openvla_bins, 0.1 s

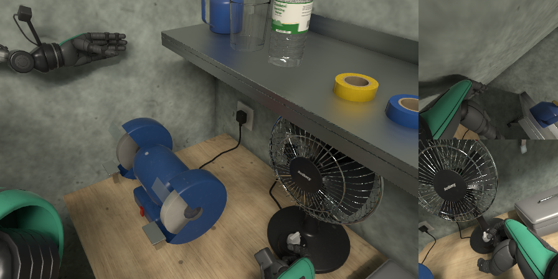R 148 238 681, -19 -10 98, 98 -14 17, 31, tips 15 15 124, 15 77 125, 6 43 74, -10 40 66, -21 39 59. L -236 -240 813, 100 5 6, 2 57 -82, 96, tips 15 12 123, 21 -106 124, 4 -106 125, -13 -107 122, -28 -104 102. Camera 697, 0 -82 -58

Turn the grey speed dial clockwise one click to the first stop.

134 137 133 119 128 126 69 128 123 129 128 135 129 128 128 130 128 128 128 128 127 128 128 128 128 128 128 128 255 128 128 128 128 128 128 128 128 128 128 128 128 128 128 128
